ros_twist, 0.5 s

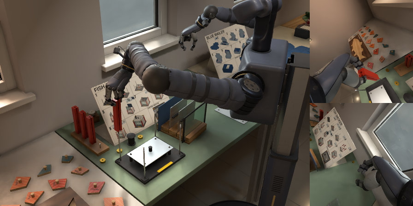R 440 -380 333, 0 0 -100, 98 17 0, 22, tips 15 28 125, 24 65 125, 6 66 126, -10 40 66, -22 39 60. L 564 241 330, 0 0 -100, -42 -91 0, 19, tips 14 -29 124, 23 -63 125, 6 -64 125, -10 -43 56, -22 -42 51. Base. Camera -15 1307 1062, 31 -79 -53, -94 -35 -1

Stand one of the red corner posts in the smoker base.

right_twist: {linear: {x: 0.000, y: 0.000, z: 0.000}, angular: {x: 0.00, y: 0.00, z: 0.00}}
right_gripper: {position: 0.022}
right_thumb: {thumb_x: 0.000, thumb_y: 0.000, thumb_z: 0.000}
right_index: {index_x: 0.000, index_y: 0.000, index_z: 0.000}
right_middle: {middle_x: 0.000, middle_y: 0.000, middle_z: 0.000}
right_ring: {ring_x: 0.000, ring_y: 0.000, ring_z: 0.000}
right_little: {little_x: 0.000, little_y: 0.000, little_z: 0.000}
left_twist: {linear: {x: 0.000, y: 0.000, z: -0.018}, angular: {x: 0.00, y: 0.00, z: 0.00}}
left_gripper: {position: 0.004}
left_thumb: {thumb_x: 0.000, thumb_y: 0.000, thumb_z: 0.000}
left_index: {index_x: 0.000, index_y: 0.000, index_z: 0.000}
left_middle: {middle_x: 0.000, middle_y: 0.000, middle_z: 0.000}
left_ring: {ring_x: 0.000, ring_y: 0.000, ring_z: 0.000}
left_little: {little_x: 0.000, little_y: 0.000, little_z: 0.000}
cmd_vel: {linear: {x: 0.000, y: 0.000}, angular: {z: 0.000}}
